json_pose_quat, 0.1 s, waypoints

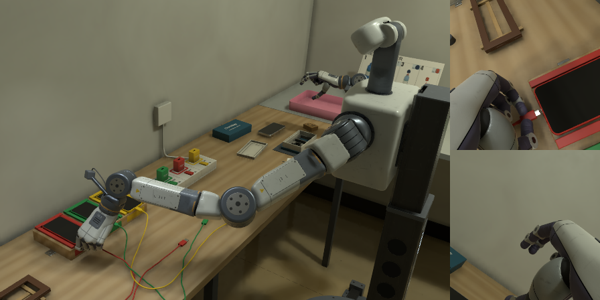R 458 -521 221, 70 11 -70, 70 10 71, 69, tips 15 5 124, 23 88 126, 6 89 125, -10 40 66, -22 40 59. L 621 649 33, 29 -21 -93, -4 -98 21, 1, tips 19 -35 106, 19 -56 108, 7 -45 63, -10 -44 56, -22 -42 51. Base. Camera -246 1421 894, 45 -78 -44, -85 -52 5
{"right": {"position": [0.458, -0.521, 0.221], "rotation": [0.250, 0.602, 0.699, 0.293], "gripper": 0.069, "thumb": [0.015, 0.005, 0.124], "index": [0.023, 0.088, 0.126], "middle": [0.006, 0.089, 0.125], "ring": [-0.010, 0.040, 0.066], "little": [-0.022, 0.040, 0.059]}, "left": {"position": [0.621, 0.649, 0.033], "rotation": [0.108, 0.983, -0.002, 0.146], "gripper": 0.001, "thumb": [0.019, -0.035, 0.106], "index": [0.019, -0.056, 0.108], "middle": [0.007, -0.045, 0.063], "ring": [-0.010, -0.044, 0.056], "little": [-0.022, -0.042, 0.051]}, "base": [0.000, 0.000, 0.000]}

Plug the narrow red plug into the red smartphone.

{"right": {"position": [0.459, -0.520, 0.221], "gripper": 0.068, "thumb": [0.014, 0.005, 0.124], "little": [-0.021, 0.040, 0.060]}, "left": {"position": [0.623, 0.649, 0.033], "rotation": [0.087, 0.986, -0.006, 0.143], "thumb": [0.020, -0.042, 0.101], "index": [0.020, -0.051, 0.106], "middle": [0.007, -0.045, 0.062], "ring": [-0.010, -0.044, 0.055], "little": [-0.021, -0.041, 0.052]}, "base": [0.000, 0.000, -0.001]}
